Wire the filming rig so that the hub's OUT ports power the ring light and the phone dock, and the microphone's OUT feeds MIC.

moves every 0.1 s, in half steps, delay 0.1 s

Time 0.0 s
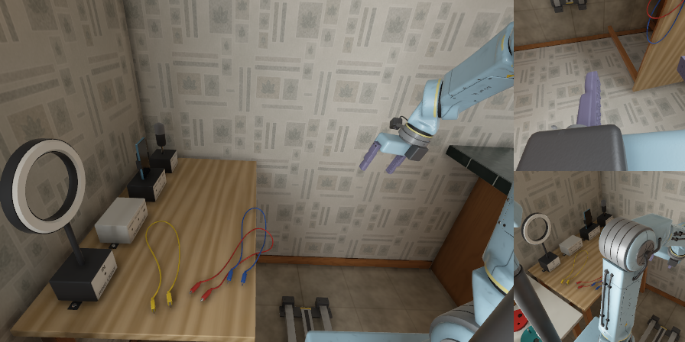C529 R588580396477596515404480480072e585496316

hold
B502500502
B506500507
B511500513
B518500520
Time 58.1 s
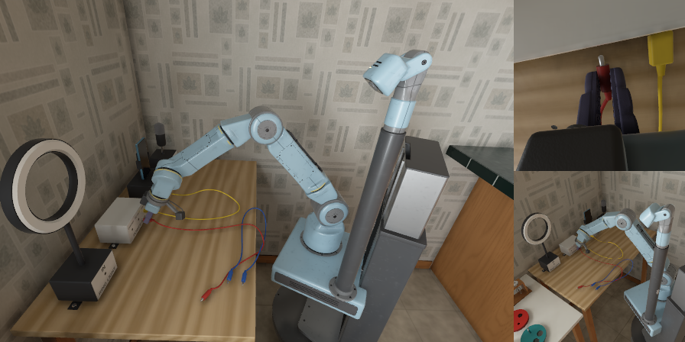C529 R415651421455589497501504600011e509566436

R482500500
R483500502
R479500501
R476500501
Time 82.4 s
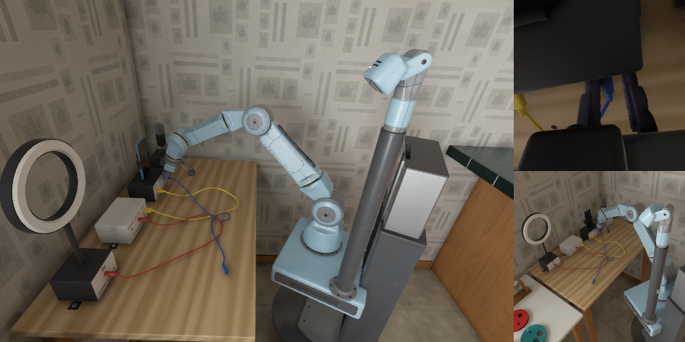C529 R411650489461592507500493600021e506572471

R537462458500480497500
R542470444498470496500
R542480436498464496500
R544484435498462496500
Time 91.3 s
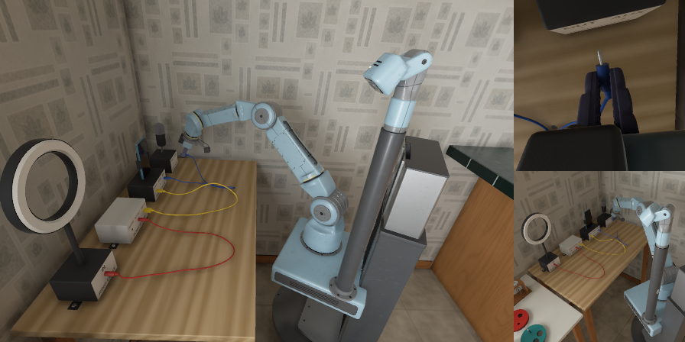C529 R421641526460591513500486599010e514573487

hold
R498522493
R493544486500502500500
R489550485
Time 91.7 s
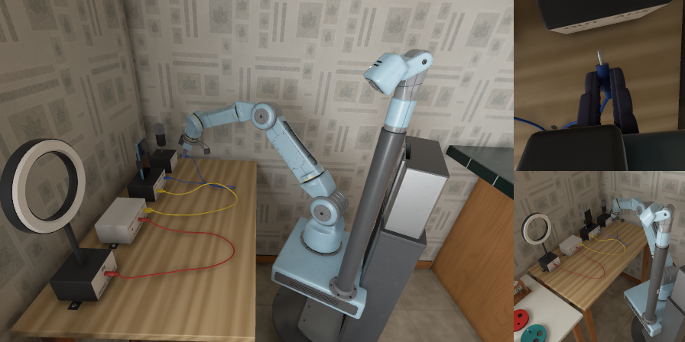C529 R420644525460591513500486599010e513574487

R489540488
R486524491
R483510496
R483502499
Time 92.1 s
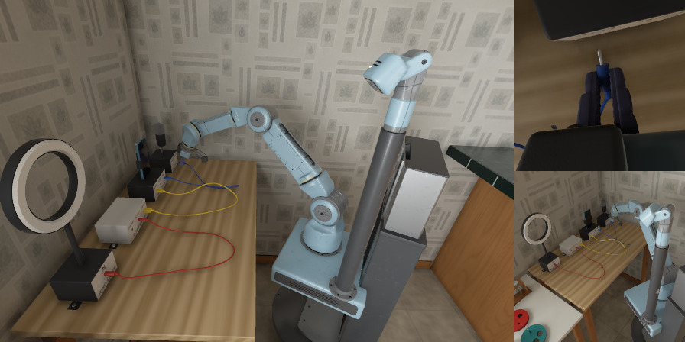C529 R417651523460591513501486599010e510577487

R483502502
R482500500
R482500500
R480500499
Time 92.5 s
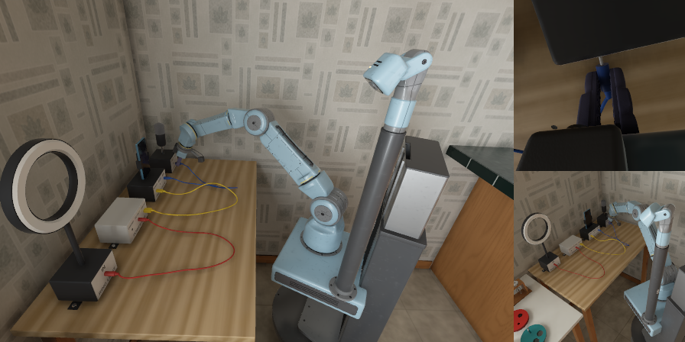C529 R414651523460591513501486599010e507580487

R477500499
R476500501
R473500501
R479500501
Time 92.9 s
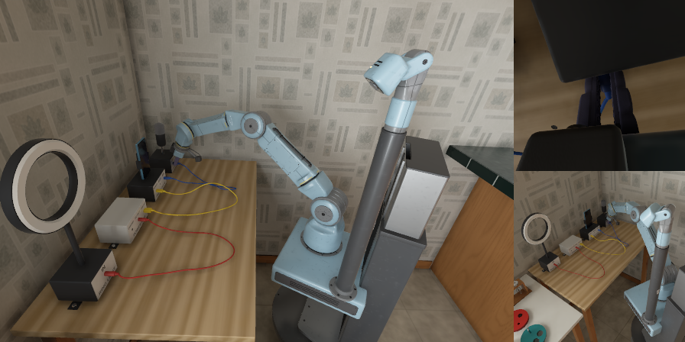C529 R411651523462591513501486599010e504583487

hold
hold
R487502500
R494502501
R500502500
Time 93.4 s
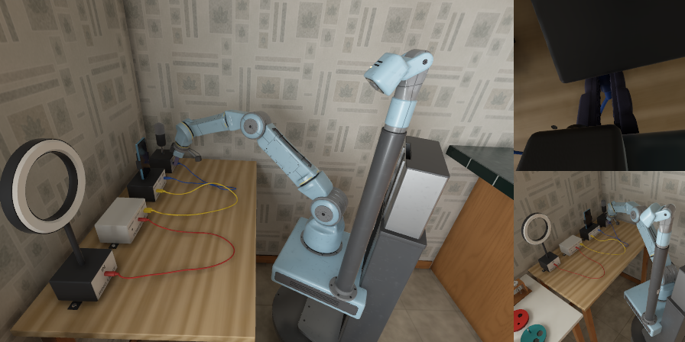C529 R411651523462591513501486599010e504583486

R503500500
hold
R503500500
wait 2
R500500500
R498500499500500500510
